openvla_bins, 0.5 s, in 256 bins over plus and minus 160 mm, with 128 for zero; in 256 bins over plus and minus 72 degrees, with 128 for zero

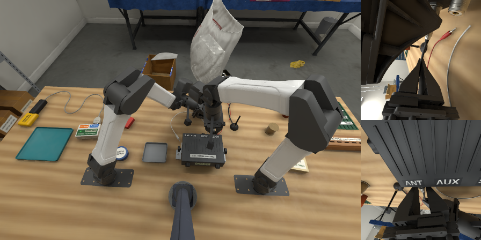R 144 57 665, 19 42 89, -98 6 18, 17. L 149 -7 711, 93 34 11, -30 56 78, 4. Camera 634, 0 -57 -82

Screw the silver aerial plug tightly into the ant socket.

128 129 129 129 121 133 96 128 128 128 128 128 128 6
